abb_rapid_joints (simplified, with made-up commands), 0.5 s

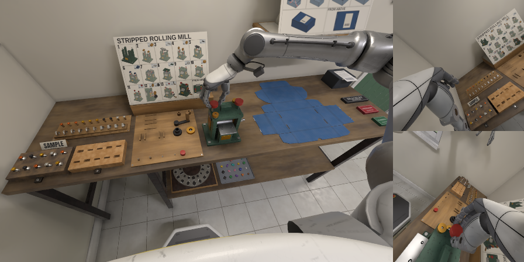R joints 77 68 -71 115 112 -54 -32, 570 -153 200, 0 -2 -100, 1 100 -2, 25, tips 15 30 134, 26 71 135, 6 71 135, -11 45 62. L joints 0 89 47 122 95 -98 32, 434 516 446, 0 0 -100, -100 0 0, 104, tips 9 10 133, 25 -112 135, 6 -113 135, -11 -113 131. Torso joints 715. Base. Head -9 51. Camera 129 -11 599, 61 -10 -78, -16 -99 0
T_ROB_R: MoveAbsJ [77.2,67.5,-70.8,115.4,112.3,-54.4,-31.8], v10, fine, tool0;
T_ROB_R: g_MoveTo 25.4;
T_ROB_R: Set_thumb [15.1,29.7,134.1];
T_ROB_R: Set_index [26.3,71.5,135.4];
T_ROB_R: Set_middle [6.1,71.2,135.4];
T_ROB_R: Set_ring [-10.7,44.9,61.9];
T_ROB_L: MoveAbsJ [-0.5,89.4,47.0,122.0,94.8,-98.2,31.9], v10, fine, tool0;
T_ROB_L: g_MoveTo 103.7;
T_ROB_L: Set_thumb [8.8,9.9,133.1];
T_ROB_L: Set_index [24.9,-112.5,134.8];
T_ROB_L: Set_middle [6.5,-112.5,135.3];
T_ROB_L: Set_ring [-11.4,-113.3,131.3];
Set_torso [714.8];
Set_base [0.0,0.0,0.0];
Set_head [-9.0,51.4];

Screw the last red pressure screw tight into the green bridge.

T_ROB_R: MoveAbsJ [70.2,69.9,-72.5,133.8,55.7,-58.5,55.5], v150, fine, tool0;
T_ROB_R: g_MoveTo 11.0;
T_ROB_R: Set_thumb [17.1,53.3,126.7];
T_ROB_R: Set_index [23.9,59.5,132.2];
T_ROB_R: Set_middle [6.3,60.4,131.0];
T_ROB_R: Set_ring [-10.7,46.5,60.2];
T_ROB_L: MoveAbsJ [-0.5,89.2,46.9,122.2,94.6,-98.2,31.9], v10, fine, tool0;
Set_torso [715.9];
Set_base [0.0,-0.1,0.0];
